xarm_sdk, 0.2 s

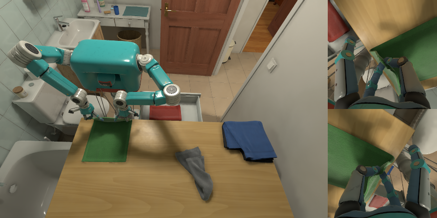R 334 -86 950, 1 1 -100, -95 31 -1, 0, tips 0 -15 122, 75 0 122, 0 -2 122, -84 0 118. L 333 151 950, 1 0 -100, 94 33 1, 0, tips 0 14 122, 75 0 122, 0 1 122, -77 0 122. Base. Camera 884 380 1881, -57 2 -82, -3 100 4
right.set_servo_cartesian([333.6, -86.4, 949.8, -179.7, 0.6, -107.9])
right.set_gripper_position(0)
right.move_thumb(0.0, -14.5, 121.6)
right.move_index(75.1, 0.0, 121.9)
right.move_middle(0.0, -2.2, 122.2)
right.move_ring(-83.9, 0.0, 118.3)
left.set_servo_cartesian([333.3, 150.6, 949.5, 179.5, -0.1, 109.1])
left.set_gripper_position(0)
left.move_thumb(0.0, 13.6, 121.8)
left.move_index(75.3, 0.0, 122.0)
left.move_middle(0.0, 1.4, 122.3)
left.move_ring(-76.6, 0.0, 121.7)
base.move(0.0, 0.0, 0.0)

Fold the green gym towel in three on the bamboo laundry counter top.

right.set_servo_cartesian([338.3, -87.7, 947.7, -180.1, 0.5, -110.1])
right.move_thumb(0.0, 10.3, 104.6)
right.move_index(75.2, 0.0, 121.8)
right.move_middle(0.0, -34.1, 89.2)
right.move_ring(-85.3, 0.0, 117.6)
left.set_servo_cartesian([338.2, 151.1, 947.4, 179.8, -0.2, 110.9])
left.move_thumb(0.0, -10.8, 104.7)
left.move_index(75.3, 0.0, 121.4)
left.move_middle(0.0, 33.9, 88.1)
left.move_ring(-76.4, 0.0, 121.8)
